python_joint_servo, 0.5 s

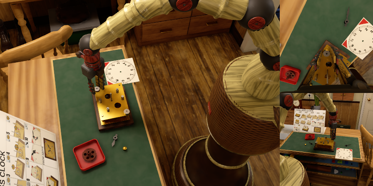R joints 6 39 29 67 0 44 -148, 719 -77 108, 0 0 -100, -63 -78 0, 32. Torso joints 385. Base. Camera 556 718 1220, -3 -57 -82, -100 1 3
arm.servo_j([0.113, 0.687, 0.500, 1.174, 0.003, 0.771, -2.576])
arm.gripper.move(0.032)
torso.move(0.385)
base.move(0.000, 0.000, 0.000)

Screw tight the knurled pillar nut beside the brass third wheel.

arm.servo_j([0.114, 0.688, 0.499, 1.173, 0.004, 0.773, -2.891])
arm.gripper.move(0.016)
